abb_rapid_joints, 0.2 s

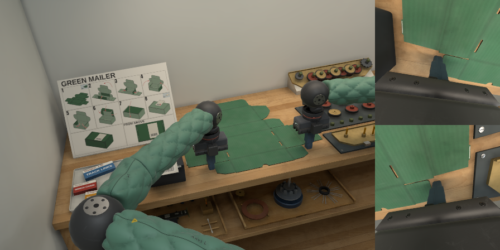R joints 92 41 -89 112 93 -92 81, 705 -110 12, 0 0 -100, -17 -98 0, 0. L joints 101 50 -100 105 96 -86 45, 767 247 12, 0 0 -100, -17 -99 0, 0. Torso joints 458. Base. Camera -68 590 777, 80 -26 -55, -37 -92 -10
T_ROB_R: MoveAbsJ [92.5,41.1,-88.7,112.2,92.5,-92.1,81.2], vmax, fine, tool0;
T_ROB_R: g_MoveTo 0.0;
T_ROB_L: MoveAbsJ [101.1,49.7,-100.3,105.4,95.8,-86.3,45.2], vmax, fine, tool0;
T_ROB_L: g_MoveTo 0.0;
Set_torso [457.6];
Set_base [0.0,0.0,0.0];

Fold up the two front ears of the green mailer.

T_ROB_R: MoveAbsJ [92.3,40.3,-88.6,111.8,92.5,-91.9,81.5], vmax, fine, tool0;
T_ROB_L: MoveAbsJ [101.0,49.3,-100.1,105.8,95.9,-86.0,46.0], vmax, fine, tool0;
T_ROB_L: g_MoveTo 0.1;
Set_base [0.1,0.1,0.0];
